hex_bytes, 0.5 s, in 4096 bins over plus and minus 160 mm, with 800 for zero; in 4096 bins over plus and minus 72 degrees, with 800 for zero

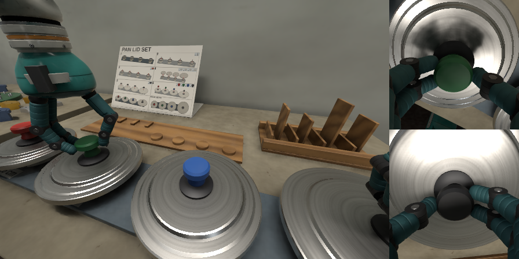R 238 144 77, 0 100 0, -91 0 41, 32, tips 0 -25 145, 12 24 146, -12 24 147. L -201 146 219, 0 100 1, 97 0 25, 32, tips 0 25 145, 12 -24 146, -12 -23 146. Base. Head 19 29. Camera 233, 0 49 87, 100 0 0

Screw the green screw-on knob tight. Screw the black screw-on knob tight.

80B80B800804805E76DE48008008008008008008008008007F77FD8017FB801E72DCE800800800800800800800800800800800800800800
